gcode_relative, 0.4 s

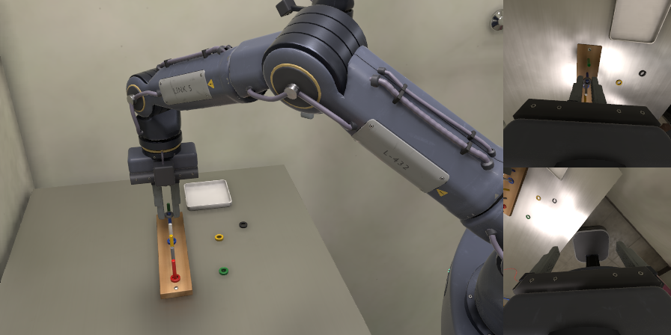R 445 20 1089, 0 0 -100, 0 -100 0, 110. L 628 235 910, 0 0 -100, -71 -71 0, 15. Camera 106 750 1411, 48 -72 -50, -83 -56 0

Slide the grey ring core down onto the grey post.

T2 G91 G1 X-28.5 Y28.7 Z20.6 A0.0 B0.0 C0.0 S9.1
